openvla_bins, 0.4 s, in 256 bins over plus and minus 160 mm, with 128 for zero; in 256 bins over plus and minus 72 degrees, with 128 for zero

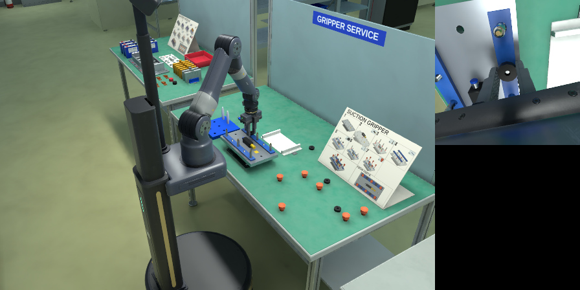R 179 -67 2039, 5 84 54, 80 -36 48, 28. Base. Camera 1140, -5 -84 -54

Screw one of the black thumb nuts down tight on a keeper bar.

128 128 128 132 199 174 0 128 128 128
